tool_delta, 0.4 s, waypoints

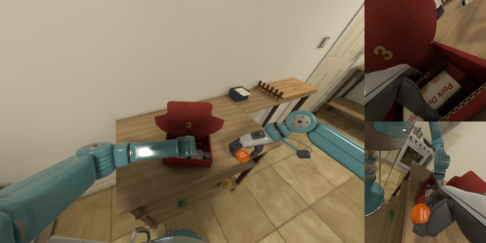R 249 446 269, 0 100 0, -99 0 17, 48, tips 15 14 124, 21 78 126, 4 77 125. L 35 561 358, 0 100 0, -6 0 -100, 96, tips 16 12 123, 21 -108 123, 4 -106 126. Base. Camera 582, 0 69 72, 100 0 0

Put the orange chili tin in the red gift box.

R500500500500499500486t501521497i499486498m500493499 L499504440500500500497t499488502i500503501m500505500 B500500500
